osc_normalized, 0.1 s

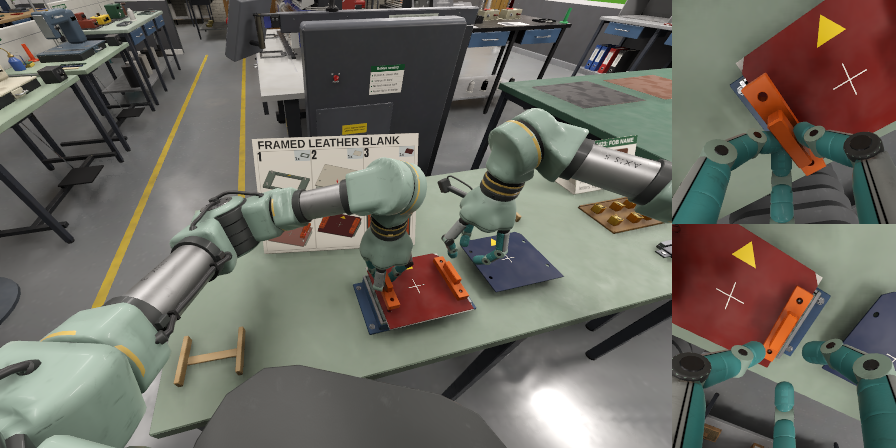R 515 -181 999, -3 3 -100, 39 -92 -4, 37, tips 0 -27 146, 23 13 146, -23 14 146. L 446 -20 955, 4 -6 -100, 38 -92 7, 8, tips 0 18 147, 5 -7 144, -7 -7 143. Base. Camera 108 14 1424, 71 14 -69, 19 -98 0

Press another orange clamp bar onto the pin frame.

[0.000, 0.000, 0.000, 0.000, 0.000, 0.000, 0.47, 0.000, 0.000, 0.000, 0.000, 0.000, 0.000, 0.000, 0.000, 0.000, -0.006, -0.002, -0.019, 0.000, 0.000, 0.000, 1.00, 0.000, 0.000, 0.000, 0.000, 0.000, 0.000, 0.000, 0.000, 0.000, 0.000, 0.000, 0.000]
